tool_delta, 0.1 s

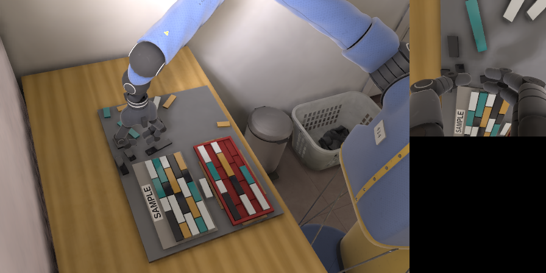R -115 982 787, 1 100 0, 87 -1 49, 24, tips 0 -24 158, 15 22 160, -15 22 160. Base. Camera 1033, 7 76 64, 100 -9 0

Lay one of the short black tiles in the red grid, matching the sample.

R532467506501500499499t500500500i500500500m500500500 B500500500
